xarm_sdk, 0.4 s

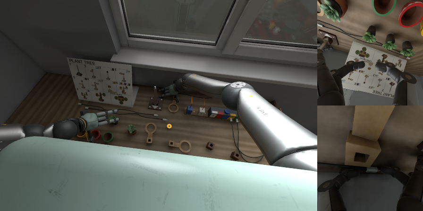R 686 -26 762, 39 21 -90, -33 94 7, 45, tips 0 -32 127, 23 103 129, 0 31 131, -23 98 133. L 345 355 940, 58 -2 -81, -19 97 -16, 22, tips 0 21 129, 23 -103 129, 0 -19 131, -23 -103 129. Base. Camera 117 10 1555, 48 6 -87, 12 -99 0
right.set_servo_cartesian([686.1, -25.9, 762.5, 175.4, 25.7, -162.5])
right.set_gripper_position(303)
right.move_thumb(0.0, -31.7, 126.7)
right.move_index(23.0, 102.6, 129.0)
right.move_middle(0.0, 31.0, 130.7)
right.move_ring(-23.0, 97.8, 133.4)
left.set_servo_cartesian([345.5, 354.7, 940.4, -168.9, 33.9, -162.4])
left.set_gripper_position(145)
left.move_thumb(0.0, 20.5, 128.8)
left.move_index(23.0, -102.6, 129.1)
left.move_middle(0.0, -18.7, 130.8)
left.move_ring(-23.0, -102.7, 129.0)
base.move(0.0, 0.0, 0.0)

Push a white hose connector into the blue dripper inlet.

right.set_servo_cartesian([685.9, -24.3, 759.5, 174.6, 25.7, -162.6])
right.set_gripper_position(230)
right.move_thumb(0.0, -26.7, 129.7)
right.move_index(23.0, 102.4, 129.2)
right.move_middle(0.0, 24.6, 130.7)
right.move_ring(-23.0, 102.4, 128.7)
left.set_servo_cartesian([346.1, 354.8, 940.2, -168.9, 33.9, -162.4])
left.set_gripper_position(143)
left.move_thumb(0.0, 20.6, 128.6)
left.move_index(23.0, -102.5, 129.1)
left.move_middle(0.0, -18.6, 130.8)
left.move_ring(-23.0, -102.6, 129.1)
base.move(0.1, 0.0, 0.0)
